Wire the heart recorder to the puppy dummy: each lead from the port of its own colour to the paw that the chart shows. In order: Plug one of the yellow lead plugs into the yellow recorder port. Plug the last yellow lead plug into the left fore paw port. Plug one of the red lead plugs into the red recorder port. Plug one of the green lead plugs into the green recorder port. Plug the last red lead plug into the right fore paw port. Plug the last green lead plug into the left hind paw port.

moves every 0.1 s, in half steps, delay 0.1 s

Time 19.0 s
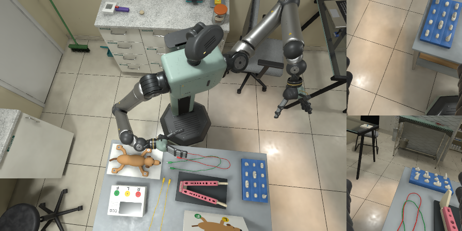C570 R509744298599507510512469406126t500425645i523574647m500574647r477574647e404769353 L647719335522573436403511479126t500576645i523426647m500426647r477426647e633667456

B502516536
B501511525
B501505511
B502502507
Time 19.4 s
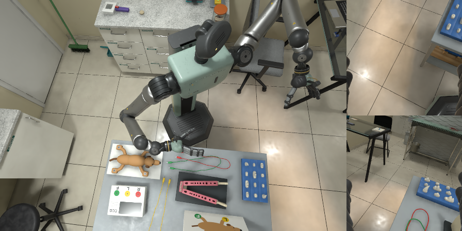C570 R522744300598507518519469407126t500425645i523574647m500574647r477574647e414769346 L657719347527573438405511471126t500576645i523426647m500426647r477426647e634667466

B505504513
B509508525
B513512537
B517515548
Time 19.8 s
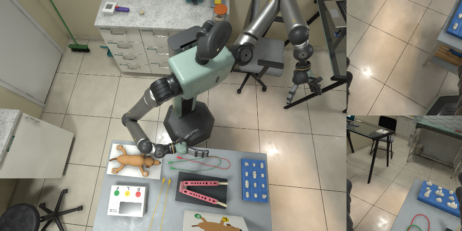C570 R532744298597507525526469408126t500425645i523574647m500574647r477574647e422769336 L663719354532573440407512464126t500576645i523426647m500426647r477426647e633667472

B521519558
B523521566
B524523571
B525524575
